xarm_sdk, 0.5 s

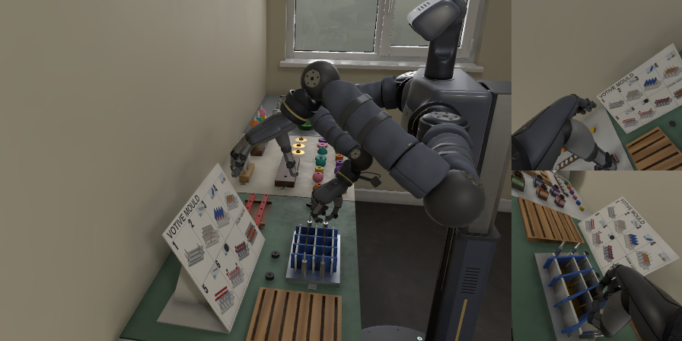R 324 47 103, 12 2 -99, 79 60 11, 5, tips 17 32 106, 18 62 108, 6 43 74, -10 40 66, -21 39 59. L 450 400 426, 0 0 -100, -100 0 0, 96, tips 15 12 123, 21 -106 124, 4 -106 125, -13 -107 122, -28 -104 102. Base. Camera 319 1250 813, 16 -90 -41, -98 -17 -1
right.set_servo_cartesian([324.0, 46.8, 103.1, 173.9, 3.1, 126.7])
right.set_gripper_position(46)
right.move_thumb(17.2, 32.5, 106.0)
right.move_index(17.8, 62.0, 108.3)
right.move_middle(6.1, 43.3, 74.1)
right.move_ring(-9.7, 40.0, 65.8)
right.move_little(-21.0, 39.3, 59.1)
left.set_servo_cartesian([449.5, 399.5, 426.5, -180.0, -0.1, -90.0])
left.set_gripper_position(850)
left.move_thumb(15.1, 12.0, 123.1)
left.move_index(21.1, -105.7, 124.2)
left.move_middle(4.0, -106.2, 125.3)
left.move_ring(-12.5, -106.9, 121.5)
left.move_little(-28.1, -104.4, 102.2)
base.move(0.0, 0.0, 0.0)

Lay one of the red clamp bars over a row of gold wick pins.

right.set_servo_cartesian([324.1, 46.7, 102.9, 174.0, 3.1, 126.7])
right.set_gripper_position(543)
right.move_thumb(18.1, -7.7, 124.5)
right.move_index(14.9, 101.7, 125.2)
right.move_middle(6.1, 43.4, 74.0)
right.move_ring(-9.8, 39.9, 65.7)
right.move_little(-21.4, 39.2, 58.5)
left.set_servo_cartesian([449.6, 399.5, 426.4, -180.0, -0.1, -90.0])
